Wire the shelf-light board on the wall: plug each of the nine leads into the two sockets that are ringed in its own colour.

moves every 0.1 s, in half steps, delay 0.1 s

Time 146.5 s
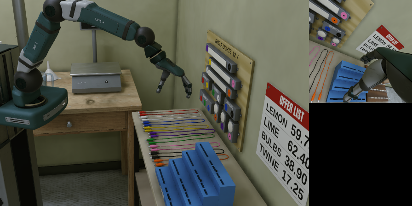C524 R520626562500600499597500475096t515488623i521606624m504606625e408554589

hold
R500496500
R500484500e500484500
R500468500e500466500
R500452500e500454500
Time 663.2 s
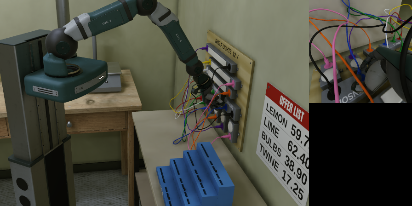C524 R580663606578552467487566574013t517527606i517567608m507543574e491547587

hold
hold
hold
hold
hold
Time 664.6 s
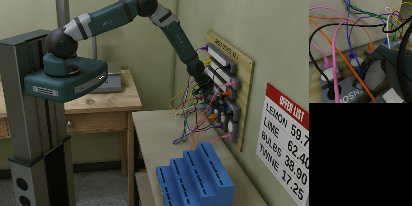C524 R580663606579552467487566574002t518533607i519557608m507543574e491547587

Rt502518489i503483488m500500497
Rt503523486i505479485
Rt503521486m500500497
Rt502519488i503481487m500500497
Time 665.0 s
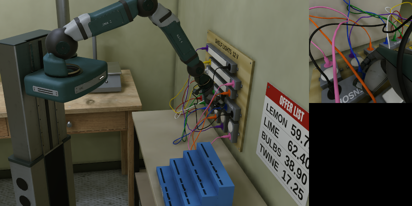C524 R580663606579552467487566574000t518534606i519556608m507543571e491547587

Rt502516491i503484490m500500497
Rt501511494i502488493m500500497
R502500501m500500497
R506498500m500500497
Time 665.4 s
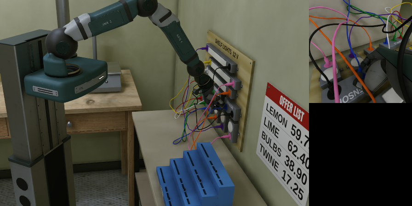C524 R580663606579552467487566574000t518535606i521556608m507543567e491547587

R508498501t501512493i500488492m500500497
R510498502t501515492i500486491m500500497
R512500503501500498500t502517491i501484489m500501498
R514498503t502519489i503481487
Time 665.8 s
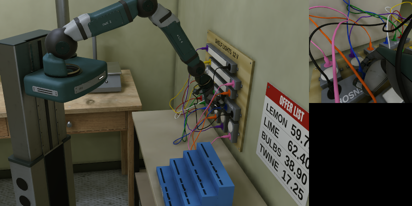C524 R581663606578552467487566574000t519535605i519556608m507544563e491548587

R514496503t502521487i504479484m500501499
Rt502523486i505479484
hold
hold
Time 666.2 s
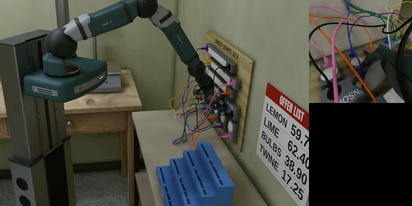C524 R581664607578552467487566574000t519535605i519556608m507545563e491548587

Ri505478483
R514494503
R516494502
R520494504
R522494505
R524494505
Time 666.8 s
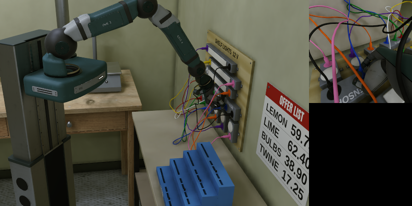C524 R581664607578553467487566574000t520535605i519555607m507545563e492549587

hold
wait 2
R525494503
R527496502
R528496500501502498500
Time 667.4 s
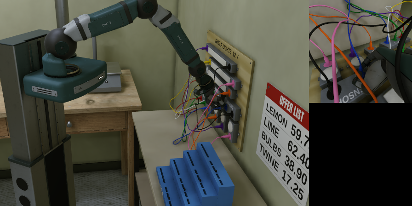C524 R582664606578552467487566574000t520536604i519555607m507545563e492550587

hold
R501500503500500500500t500520488i504482487
Rt500520487i504482488
Rt500521485i504482486
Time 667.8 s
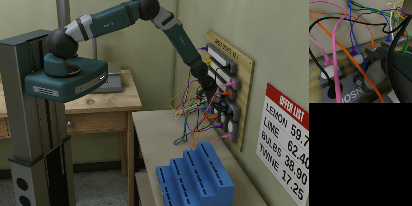C524 R583665606578552466487567574000t521540605i520549606m507545562e492550587

Rt501523484i505481485
Rt501524483i505481484
Rt501523484i505482485
Rt500517489i503487490m500500501
Rt499516490i502489491m500500502
R497496503i503488491m500500503
R495496502t500518488i503487489
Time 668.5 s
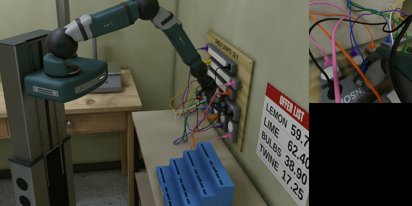C524 R583665606578553466487566574000t521540607i520549607m507545564e492550587

R491496501
R488496502t500517489i503487490
hold
R493496501i503488490
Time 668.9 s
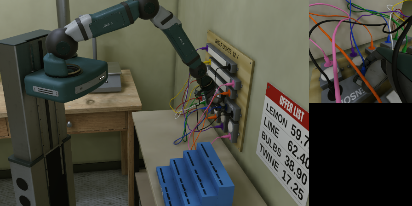C524 R582665606578553466487566574000t521540607i520549608m507545565e492549587

Rt500516490i503489491
Ri503488491
R497498501i503488490
hold
R497498501
hold
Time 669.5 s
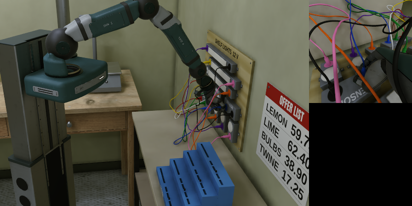C524 R582665606578552467487566574000t521540607i519549608m507544566e492550587

Rm500500501
Rt499511492i502493493m500500502
Rt498500497i500506498m500498504
Rt497488500i498517500m500500503
Rt497486500i498518501m500498505
Rt497486500
Rt497490500m499500505
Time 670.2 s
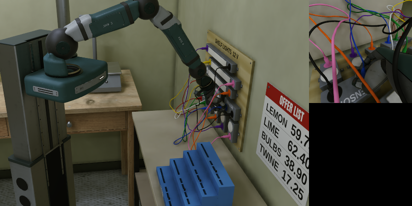C524 R582665607578552467487566574010t518529607i518565607m507543571e492549587

Rt499497500
Rt500501500
Rt501503500i500499500
Rt501503500
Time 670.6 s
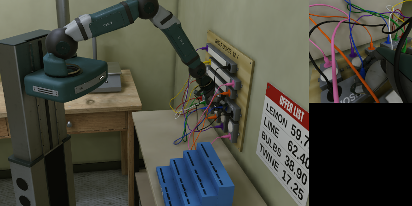C524 R582665606578552467487566574015t517525607i517568608m506543574e492549587

Rt500502500
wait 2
R494494500
R487486501500498500500
R481482503
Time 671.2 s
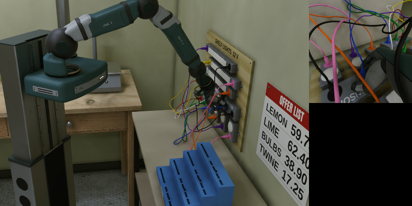C524 R581664606578553467487566574014t517527607i517568608m506543574e491548587

R477484504501498498500
R473484508501496498500
R466482514500494500500
R461478523500494500500
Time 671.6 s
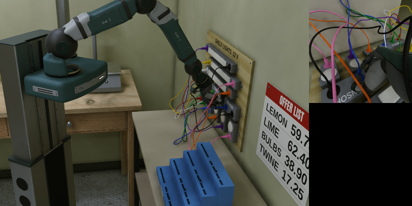C524 R576661608580552468486567573014t517527607i517568608m506543574e488542588

R458474528500494500500
R459470533500492500500
R458470535502494501500
R453468537506500502500
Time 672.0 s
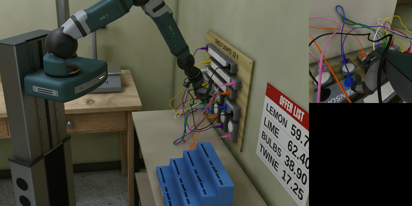C524 R568655614581552473482567573014t517527607i517568608m506543574e483535590

R446462543510508506500
R440458547516514509500
R437456548520520510500
R439458549522522511500
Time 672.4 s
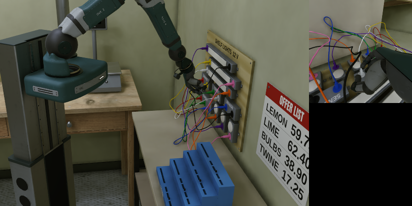C524 R556648623577558473484559579014t517527607i517568608m506543574e474526593

R442460548522520511500
R455468538516516509500
R468478526510510508500
R483488515505506504500
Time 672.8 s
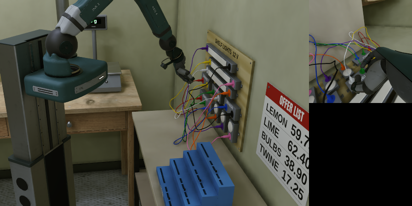C524 R545640631569566471491547588014t517527607i517568608m506543574e467520594

R493496506
hold
R500500500500500500500
R497498501t499496500i499504500
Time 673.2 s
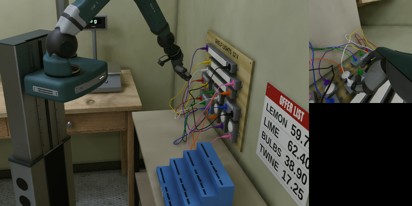C524 R544640632568568471492545589014t517527607i517568608m506543574e466520594

R486488503502502501500t498486505i498515507
R470472505506502500500t497484508i498516509
R449452510508504501500
R431438511512506503500
